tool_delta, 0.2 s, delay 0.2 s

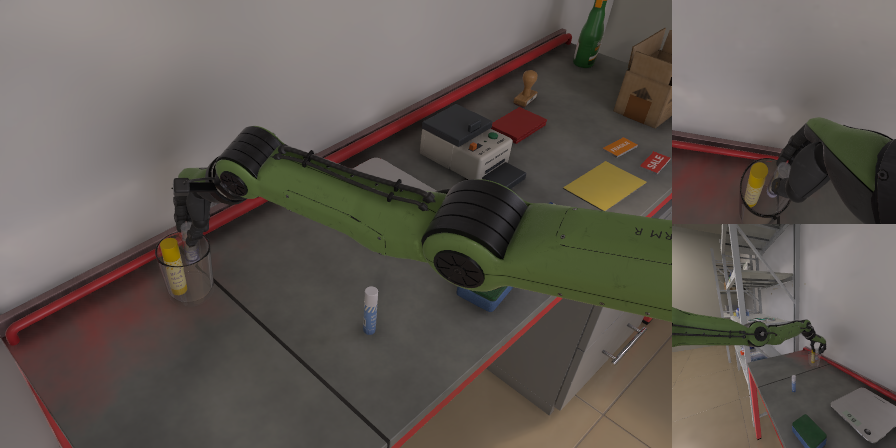R -215 611 698, -29 95 -7, -43 -7 90, 16, tips 15 30 124, 21 62 125, 4 61 125, -13 55 122. Camera 1435, 0 65 76, 100 0 0

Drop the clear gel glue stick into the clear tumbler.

R500500500500500500514t500492500i500509500m500509500r500511500
